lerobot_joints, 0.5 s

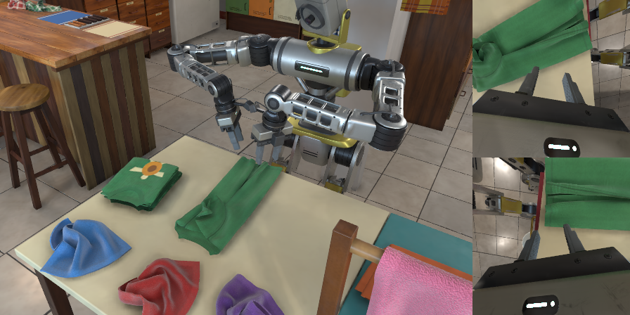R joints 71 65 -79 135 -88 78 -43, 288 -164 927, -10 28 -95, 93 36 1, 48. L joints 85 20 -83 105 -90 89 -35, 374 -4 971, -3 -13 -99, -87 50 -3, 48. Torso joints 413. Base. Camera 1278 468 1659, -70 -45 -56, -55 84 1
{"right_j1.pos": 71.4, "right_j2.pos": 65.1, "right_j3.pos": -79.2, "right_j4.pos": 134.8, "right_j5.pos": -88.4, "right_j6.pos": 77.8, "right_j7.pos": -43.2, "right_grip.pos": 43, "left_j1.pos": 85.5, "left_j2.pos": 20.1, "left_j3.pos": -83.0, "left_j4.pos": 105.3, "left_j5.pos": -90.2, "left_j6.pos": 89.3, "left_j7.pos": -35.2, "left_grip.pos": 43, "t1.pos": 413.1, "forward.pos": 0.0, "left.pos": 0.0, "turn_left.pos": 0.0}

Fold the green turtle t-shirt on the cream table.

{"right_j1.pos": 67.7, "right_j2.pos": 67.0, "right_j3.pos": -80.0, "right_j4.pos": 135.9, "right_j5.pos": -93.1, "right_j6.pos": 71.6, "right_j7.pos": -33.6, "right_grip.pos": 43, "left_j1.pos": 78.3, "left_j2.pos": 24.8, "left_j3.pos": -84.1, "left_j4.pos": 118.1, "left_j5.pos": -97.5, "left_j6.pos": 80.3, "left_j7.pos": -10.8, "left_grip.pos": 43, "t1.pos": 413.1, "forward.pos": -0.2, "left.pos": 0.0, "turn_left.pos": 0.0}
